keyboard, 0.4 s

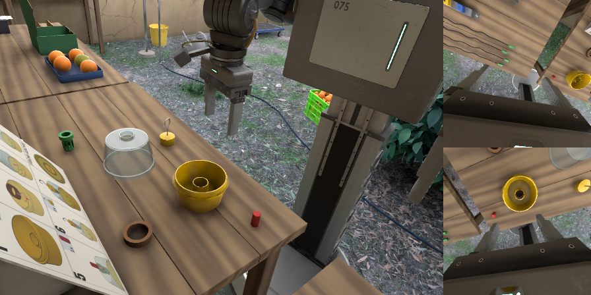R 26 299 549, 1 100 1, -55 0 84, 78. L 255 179 179, 0 100 0, -74 0 67, 110. Base. Camera 1340, 5 56 83, 100 -9 0

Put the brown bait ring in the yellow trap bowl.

R> a52 f52 s46 e14
